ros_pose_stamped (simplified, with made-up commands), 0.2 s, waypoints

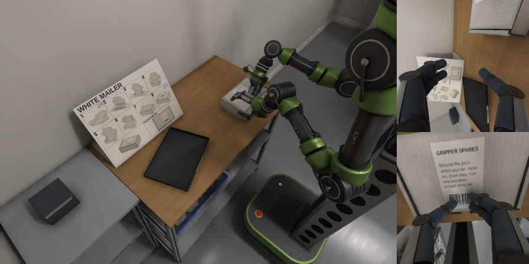R 473 -60 87, 3 0 -100, 1 -100 0, 21, tips 0 -20 145, 12 18 146, -12 18 147. L 449 118 165, 87 0 -50, -50 0 -87, 60, tips 0 39 145, 12 -38 147, -12 -37 147. Base. Camera 95 790 929, 40 -46 -79, -75 -66 1
right_pose: {position: {x: 0.4725, y: -0.0604, z: 0.0873}, orientation: {x: 1.000, y: 0.003, z: 0.017, w: 0.001}}
right_gripper: {position: 0.0205}
right_thumb: {thumb_x: 0.0000, thumb_y: -0.0196, thumb_z: 0.1451}
right_index: {index_x: 0.0115, index_y: 0.0177, index_z: 0.1464}
right_middle: {middle_x: -0.0115, middle_y: 0.0183, middle_z: 0.1466}
left_pose: {position: {x: 0.4489, y: 0.1181, z: 0.1651}, orientation: {x: -0.612, y: 0.611, z: -0.354, w: 0.356}}
left_gripper: {position: 0.0595}
left_thumb: {thumb_x: 0.0000, thumb_y: 0.0389, thumb_z: 0.1454}
left_index: {index_x: 0.0115, index_y: -0.0380, index_z: 0.1466}
left_middle: {middle_x: -0.0115, middle_y: -0.0374, middle_z: 0.1468}
base: {forward: 0.0000, left: 0.0000, turn_left: 0.000}

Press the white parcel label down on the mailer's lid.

right_pose: {position: {x: 0.4719, y: -0.0610, z: 0.0839}, orientation: {x: 1.000, y: 0.003, z: 0.017, w: 0.001}}
right_gripper: {position: 0.0264}
right_thumb: {thumb_x: 0.0000, thumb_y: -0.0246, thumb_z: 0.1451}
right_index: {index_x: 0.0115, index_y: 0.0227, index_z: 0.1464}
right_middle: {middle_x: -0.0115, middle_y: 0.0233, middle_z: 0.1466}
left_pose: {position: {x: 0.4484, y: 0.1182, z: 0.1650}, orientation: {x: -0.612, y: 0.611, z: -0.354, w: 0.356}}
left_gripper: {position: 0.0600}
left_thumb: {thumb_x: 0.0000, thumb_y: 0.0392, thumb_z: 0.1454}
left_index: {index_x: 0.0115, index_y: -0.0384, index_z: 0.1466}
left_middle: {middle_x: -0.0115, middle_y: -0.0377, middle_z: 0.1468}
base: {forward: 0.0000, left: -0.0001, turn_left: 0.000}
